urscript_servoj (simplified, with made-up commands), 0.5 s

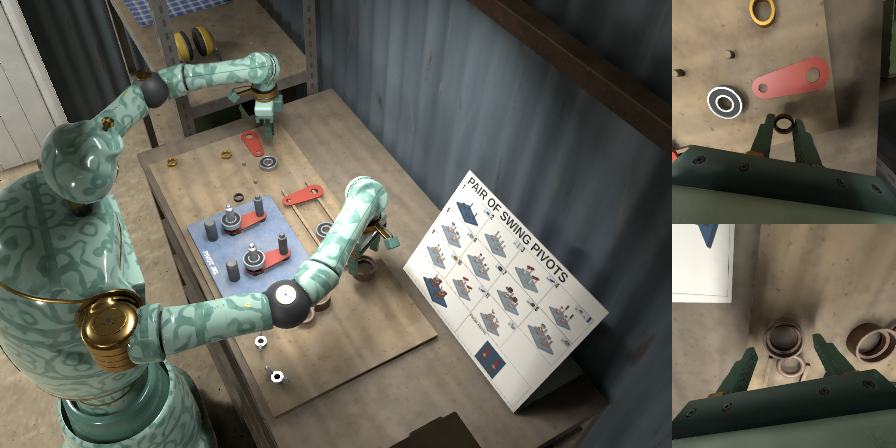R joints 102 18 -78 56 -140 123 56, 652 -166 67, 0 0 -100, -88 -48 0, 77. L joints 105 44 -86 65 128 -117 34, 625 357 67, 1 0 -100, 46 89 1, 26. Torso joints 228. Base. Camera 207 -960 1233, 28 59 -75, 90 -44 -1
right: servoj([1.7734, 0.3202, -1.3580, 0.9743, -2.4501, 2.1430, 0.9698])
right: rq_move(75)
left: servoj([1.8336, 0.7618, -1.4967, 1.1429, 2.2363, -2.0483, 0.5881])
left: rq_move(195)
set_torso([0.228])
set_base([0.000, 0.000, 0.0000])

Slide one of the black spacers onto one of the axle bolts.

left: servoj([2.0069, 0.7379, -1.5649, 1.4407, 2.4543, -2.1467, 0.9398])
left: rq_move(254)
